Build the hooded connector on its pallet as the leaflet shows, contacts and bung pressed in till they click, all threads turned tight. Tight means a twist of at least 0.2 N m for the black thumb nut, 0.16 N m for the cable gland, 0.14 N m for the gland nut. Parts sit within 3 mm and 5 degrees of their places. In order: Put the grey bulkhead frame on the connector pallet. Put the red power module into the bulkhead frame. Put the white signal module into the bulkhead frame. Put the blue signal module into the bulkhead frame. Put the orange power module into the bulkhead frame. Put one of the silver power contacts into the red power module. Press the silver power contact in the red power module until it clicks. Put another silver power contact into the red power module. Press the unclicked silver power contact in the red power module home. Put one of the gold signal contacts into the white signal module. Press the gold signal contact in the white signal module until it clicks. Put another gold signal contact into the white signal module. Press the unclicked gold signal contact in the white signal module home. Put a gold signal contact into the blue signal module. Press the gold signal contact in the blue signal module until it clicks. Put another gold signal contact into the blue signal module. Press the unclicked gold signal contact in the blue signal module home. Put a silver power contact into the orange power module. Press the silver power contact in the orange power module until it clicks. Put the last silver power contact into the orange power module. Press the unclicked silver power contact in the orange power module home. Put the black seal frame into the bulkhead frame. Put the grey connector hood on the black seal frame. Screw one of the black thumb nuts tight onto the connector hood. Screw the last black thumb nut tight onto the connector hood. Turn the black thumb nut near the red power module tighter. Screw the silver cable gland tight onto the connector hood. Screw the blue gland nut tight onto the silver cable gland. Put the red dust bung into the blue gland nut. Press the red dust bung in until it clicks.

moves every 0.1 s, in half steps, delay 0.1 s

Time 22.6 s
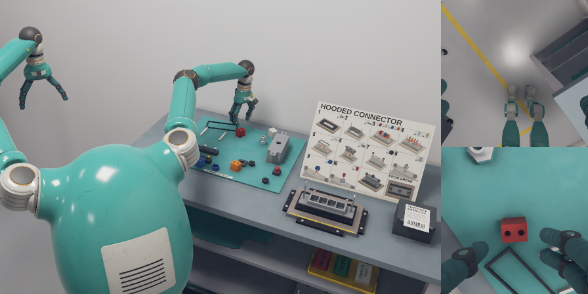C533 R535738663500600499425499434050t500466645i512533647m488533646e480673615 L352691607500600500590500544126t500575645i512426647m488426647e329659540

hold
R500514500
R498530499501498498500
R498542499
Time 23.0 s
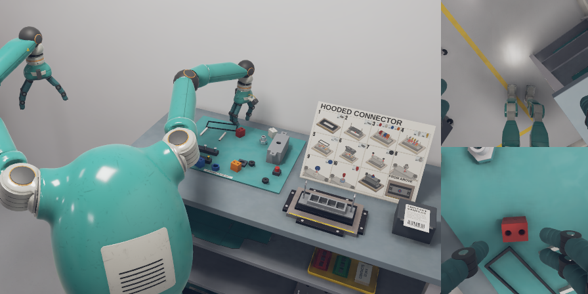C533 R535739663500600500425499434050t500466645i512533646m488533646e479674615 L352691607500600500590500544126t500575645i512426647m488426647e329659541

R497542501
R500536500
R500524500
R500512500
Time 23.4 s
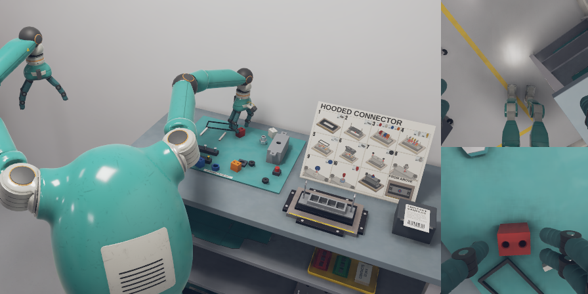C533 R535747663500600500425500433050t500466645i512533647m488533646e478678616 L352691607500600500590500544126t500575645i512426647m488426647e329659541

hold
hold
R500500500t500504500i500496500m500496500
Rt500505500i500495500m500495500
Ri500495500
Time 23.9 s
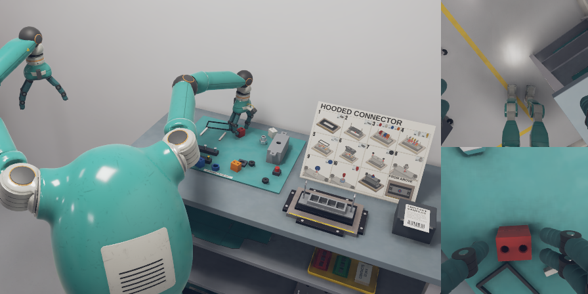C533 R535749663500600500425500433047t500467645i512531647m488531646e478679616 L352691607500600500590500544126t500575645i512426647m488426647e329659541

Rt500505500i500495500m500495500
Rt500505500i500495500m500495500
Rt500505500i500495500m500495500
Rt500505500i500495500m500495500
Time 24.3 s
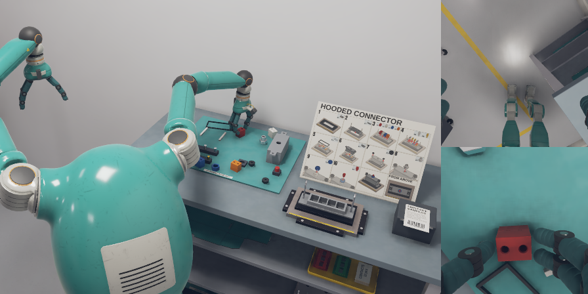C533 R535749663500600500425500433035t500473645i512525646m488525646e478679616 L352691607500600500590500544126t500575645i512426647m488426647e329659541

Rt500505500i500495500m500495500
Rt500504499i500497499m500497499
Rt500514495i500489497m500490497
Rt500524490i500482493m500482493
Rt500526488i500480492m500480492
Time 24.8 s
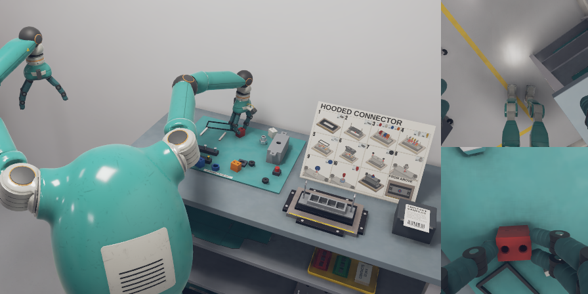C533 R535749663500600500425500433029t500477645i512522646m488522646e478679616 L352691607500600500590500544126t500575645i512426647m488426647e329659541

Rt500526489i500479493m500479493
Ri500479493
hold
Ri500479492
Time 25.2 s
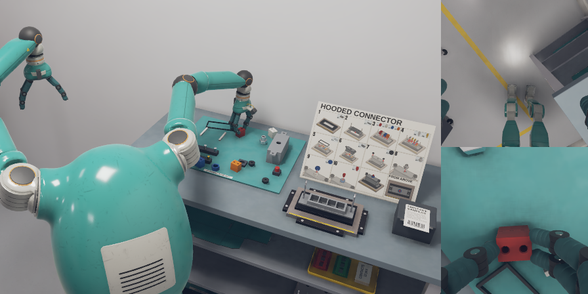C533 R535749663500600500425500433028t500477645i512522646m488522646e478679616 L352691607500600500590500544126t500575645i512426647m488426647e329659541

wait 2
R500494500
R500486500
R500476500
R500470500
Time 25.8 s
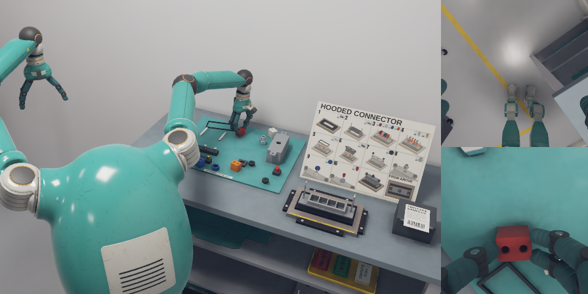C533 R535748663500600500425500433028t500477645i512522646m488522646e478678616 L352691607500600500590500544126t500575645i512426647m488426647e329659541

R500468500
R500470500
R500480500
hold
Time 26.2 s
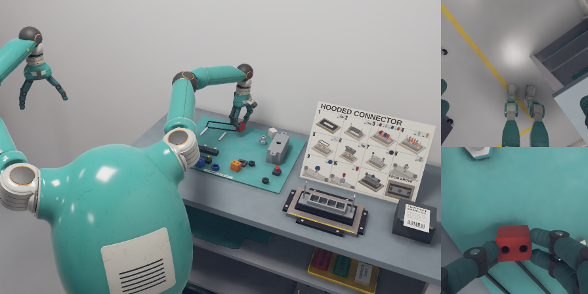C533 R535741663501600500426500433028t500477645i512522646m488522646e478675615 L352691607500600500590500544126t500575645i512426647m488426647e329659541

hold
hold
R500484500
R500464500
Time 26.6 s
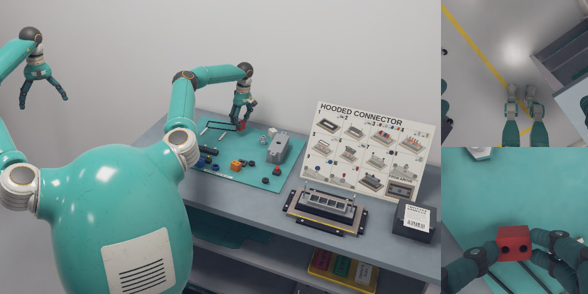C533 R535740663500600500425500433028t500477645i512522646m488522646e478675615 L352691607500600500590500544126t500575645i512426647m488426647e329659541

R501440498
R502424496
R507414488499498502500
R515416470499496502500e509446480
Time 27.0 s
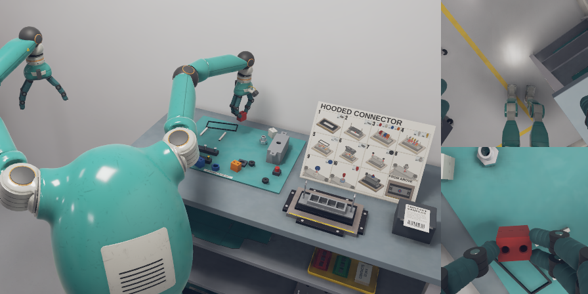C533 R535724662500600500426500433028t500477645i512522646m488522646e480667613 L352691607500600500590500544126t500575645i512426647m488426647e329659541

R531446444500494500500e499450482
R544478419500492500500
R548496408498490499500
R548500408500490500500
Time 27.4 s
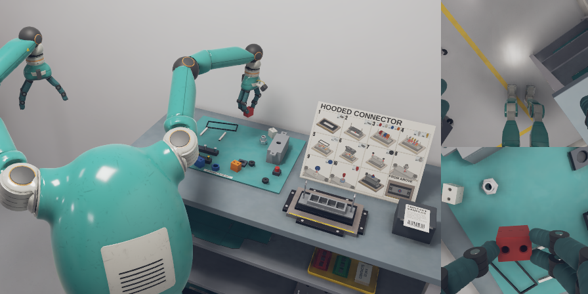C533 R543716647500600500430500429028t500477645i512522646m488522646e479658609 L352691607500600500590500544126t500575645i512426647m488426647e329659540

R549502406497490501500
R552502405497490501500
R551500407498490499500
R549500406498490499500
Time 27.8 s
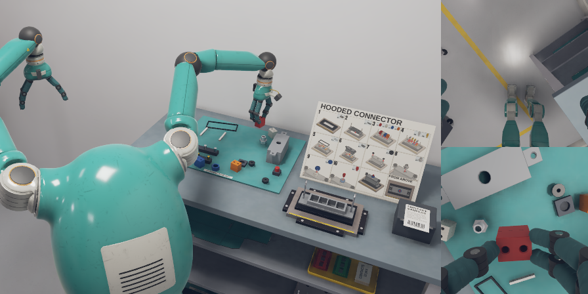C533 R554716626500600500435500424028t500477645i512522646m488522646e483652607 L352691607500600500590500544126t500575645i512426647m488426647e329659540

R548500408498490499500
R549502406500490500500e541474481
R551502407500490500500e546476478
R548500408498490499500e548482479
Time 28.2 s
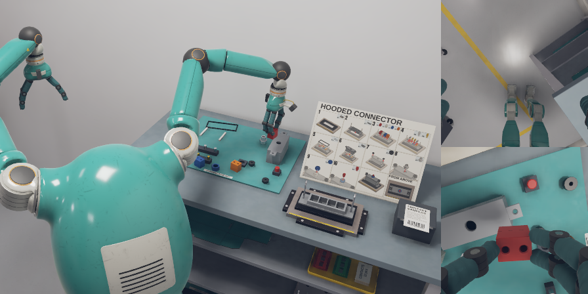C533 R563716609500600500440500420028t500477645i512522646m488522646e489649604 L352691607500600500590500544126t500575645i512426647m488426647e329659540

R549500406498490499500
R548500408498490499500
R551500407498490499500
R550502408498492499500
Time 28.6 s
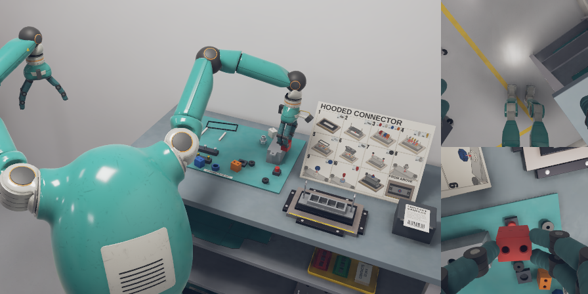C533 R574716588500600499447499415028t500477645i512522646m488522646e500645599 L352691607500600500590500544126t500575645i512426647m488426647e329659541

R548502408498492499500
R549500406500490500500
R549500406499490502500e567516475
R550502408498490499500e570530480
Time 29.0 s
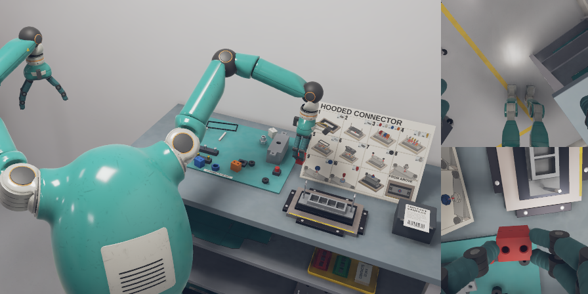C533 R585716568500600499453499412028t500477645i512522646m488522646e513644592 L352691607500600500590500544126t500575645i512426647m488426647e329659541

R549510410498490499500e569534475
R544522417500492500500e569544475
R529546443500494500500e551540483
R514568471
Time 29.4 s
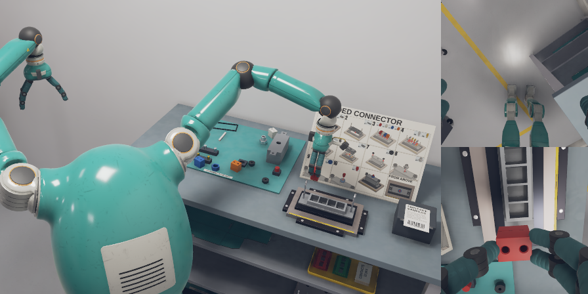C533 R594720549500600498458498409028t500477645i512522646m488522646e529652587 L352691607500600500590500544126t500575645i512426647m488426647e329659541

R503572493
R501560498
R499542502
R499528502
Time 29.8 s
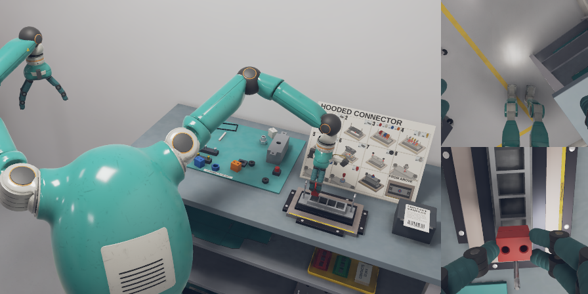C533 R595735547500600498459498409028t500477645i512522646m488522646e534656585 L352691607500600500590500544126t500575645i512426647m488426647e329659541

R499514502
R500504500
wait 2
R500502500
R501504498
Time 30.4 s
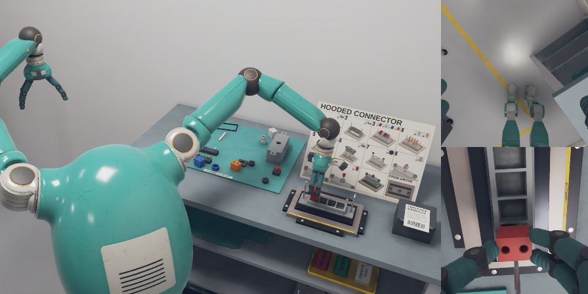C533 R595736548500600498459498409028t500477645i512522646m488522646e534657585 L352691607500600500590500544126t500575645i512426647m488426647e329659541

R501508498502500501500
R500508500
R500510500
R500510500
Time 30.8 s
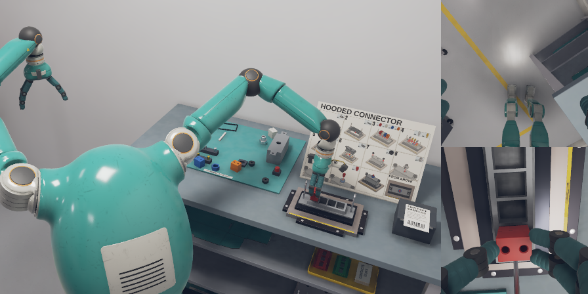C533 R596738547500600499459499409028t500477645i512522646m488522646e535657584 L352691607500600500590500544126t500575645i512426647m488426647e329659541

R500512500t500524490m500479492
R500512500
R500512500
R500510500
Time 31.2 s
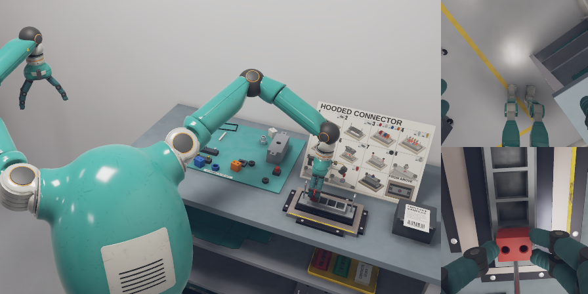C533 R596741547500600499459499409028t500477645i512522646m488522646e536658584 L352691607500600500590500544126t500575645i512426647m488426647e329659541

R500510500
R500510500
R500510500
R500506500
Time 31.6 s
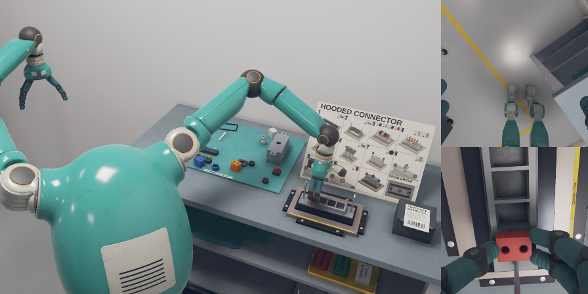C533 R596743547500600499459499409028t500477645i512522646m488522646e536658583 L352691607500600500590500544126t500575645i512426647m488426647e329659541

R500504500
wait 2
Rt500513496i500489497m500489497
R500502500t500501500i500499500m500499500
Rt500499500i500501500m500501500
Rt500498500i500503500m500503500
Rt500497500i500503500m500503500
Rt500495500i500506500m500506500
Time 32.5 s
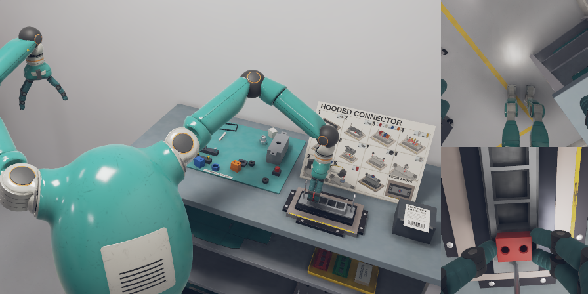C533 R596743547500600499459499409033t500474645i512525647m488525647e536658583 L352691607500600500590500544126t500575645i512426647m488426647e329659541

Rt500495500
Rt500497500m500503500
R500496500
R498480504500502500500
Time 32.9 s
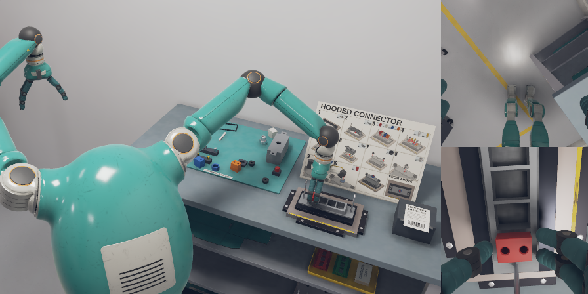C533 R596743547500600499459499409043t500470645i512530647m488529647e536658583 L352691607500600500590500544126t500575645i512426647m488426647e329659541

R497458507500504500500
R493430512500508500500
R490408518500512500500
R486392529500520500500
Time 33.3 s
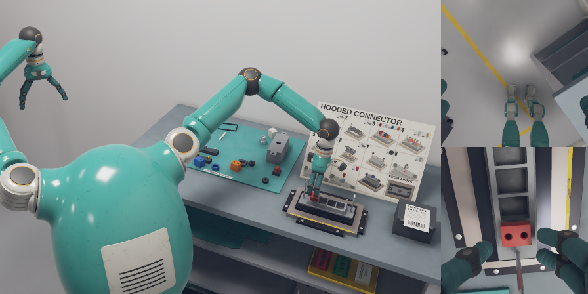C533 R595735549500600499456499410043t500470645i512530647m488529647e533656585 L352691607500600500590500544126t500575645i512426647m488426647e329659541

R480388541500526500500
R470400561502540501500
R459422580503554499500
R449452600503564499500
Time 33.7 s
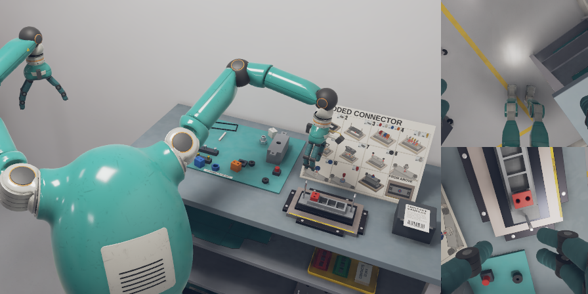C533 R590712558500600499439500421043t500470645i512530647m488529647e523651591 L352691607500600500590500544126t500575645i512426647m488426647e329659541

R445480609503570499500
R450494616504572500500
R460498620504572500500
R467498623504572500500
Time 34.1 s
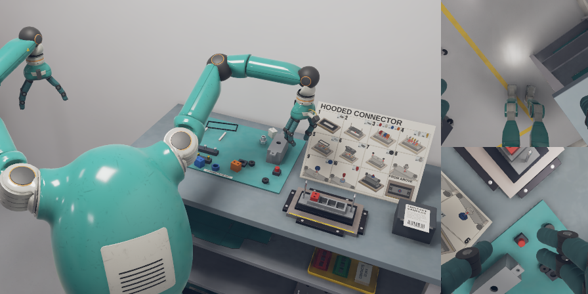C533 R578706584502600502406502466043t500470645i512530647m488529647e504654603 L352691607500600500590500544126t500575645i512426647m488426647e329659541

R476500622504570502500
R483500626506570502500
R489500626506568501500
R491498627506568501500
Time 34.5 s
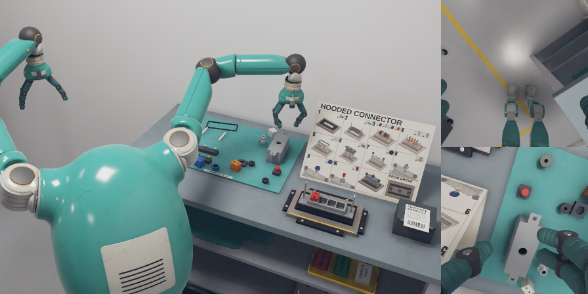C533 R574706608502600503401502511043t500470645i512530647m488529647e499659607 L352691607500600500590500544126t500575645i512426647m488426647e329659541

R493500628506566501500
R495512624506566501500
R494528621506564501500
R496550611506558502500
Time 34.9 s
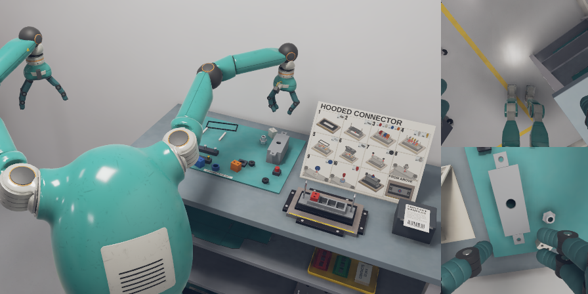C533 R572708638504600504421500561043t500470645i512530647m488529647e503667610 L352691607500600500590500544126t500575645i512426647m488426647e329659541

R497570599506552501500
R498586580506542501500
R499590558506532501500
R502580542506522501500
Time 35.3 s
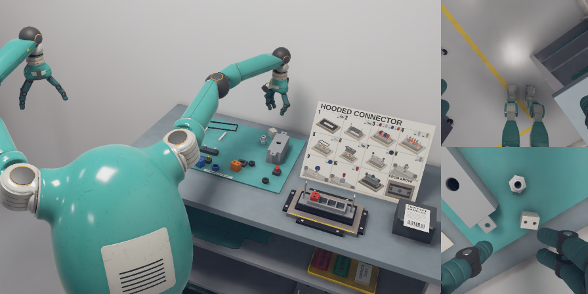C533 R570724658504600505446498584043t500470645i512530647m488529647e509678610 L352691607500600500590500544126t500575645i512426647m488426647e329659541

R503566529504514500500
R500548520503510499500
R501532513502508501500
R499514508
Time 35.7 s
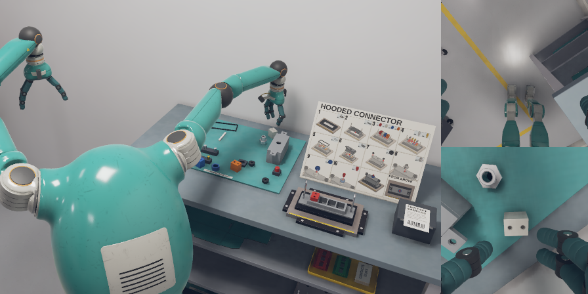C533 R570737663505600507456496590043t500470645i512530647m488529647e511685611 L352691607500600500590500544126t500575645i512426647m488426647e329659541

R502504501
hold
hold
R499514502
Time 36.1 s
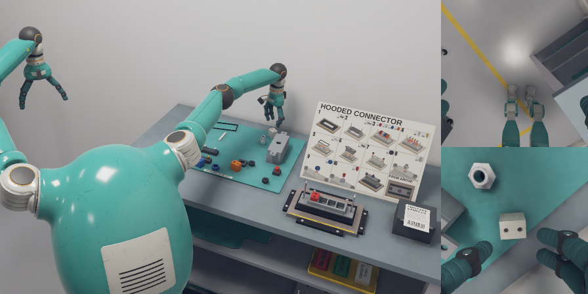C533 R570738664504600507457495590043t500470645i512530647m488529647e512685611 L352691607500600500590500544126t500575645i512426647m488426647e329659541

R499530502501500498500
R502540501501502498500
R502542501
R500534500
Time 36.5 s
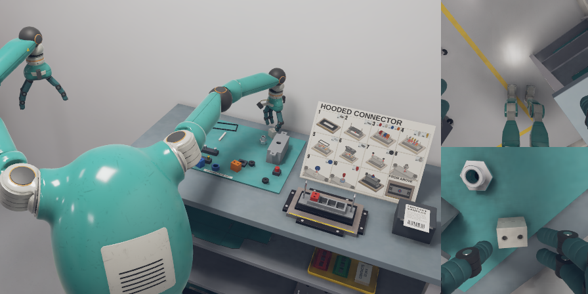C533 R570745664505600508457495590043t500470645i512530647m488529647e510688612 L352691607500600500590500544126t500575645i512426647m488426647e329659541

R500524500
R500512500
hold
hold
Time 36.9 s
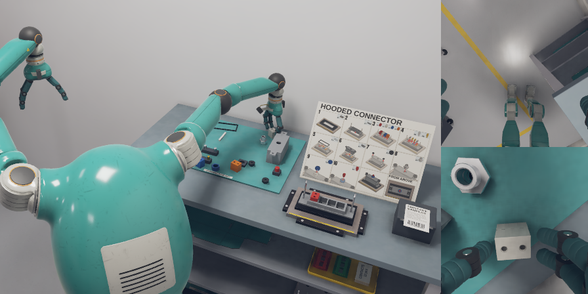C533 R570749664505600508458495590043t500470645i512530647m488529647e510691612 L352691607500600500590500544126t500575645i512426647m488426647e329659541

Rt500504500i500496500m500496500
Ri500495500m500495500
Rt500504500i500495500m500495500
Rt500504500i500495500m500495500
Rt500504500i500495500m500495500
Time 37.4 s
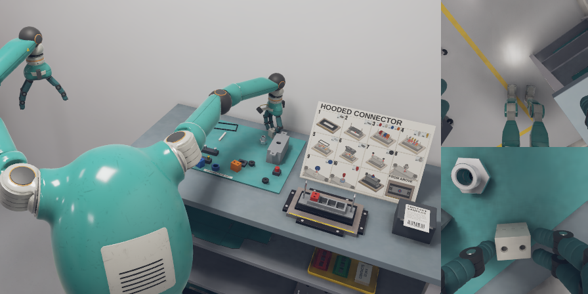C533 R570749664505600508458495590035t500474645i512525647m488525647e510691612 L352691607500600500590500544126t500575645i512426647m488426647e329659541

Rt500501500i500495500m500495500
Ri500499500m500499500
Rt500511497i500493498m500492498
Rt500521492i500486495m500485495
Rt500527488i500480492m500480492
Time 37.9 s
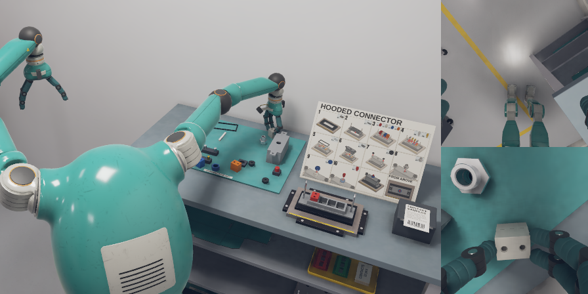C533 R570749664505600508458495590029t500476645i512522647m488522647e510691612 L352691607500600500590500544126t500575645i512426647m488426647e329659541

Rm500480492
Rt500526489i500479492m500479492
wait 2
R499494502
R499486502
R500476500
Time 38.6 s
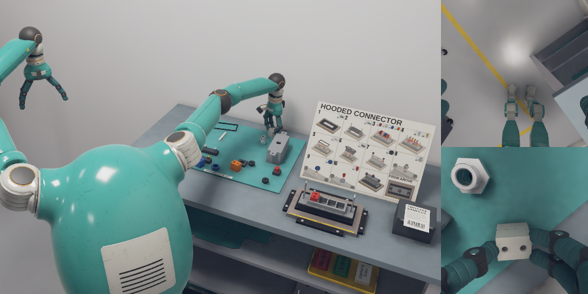C533 R570749664505600508458495590028t500477645i512522646m488522647e510691612 L352691607500600500590500544126t500575645i512426647m488426647e329659541

R501470498
R501468498
R500470500
R500482500
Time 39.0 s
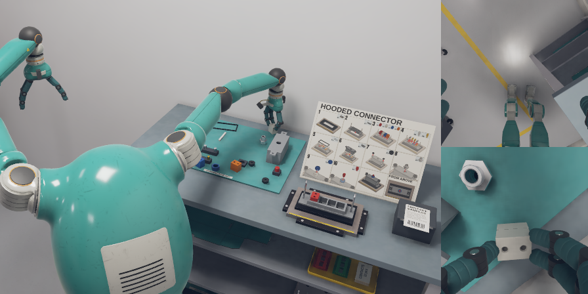C533 R570743664505600508458495590028t500477645i512522646m488522647e511688611 L352691607500600500590500544126t500575645i512426647m488426647e329659541

R500494500
hold
hold
R499482497
R501462494
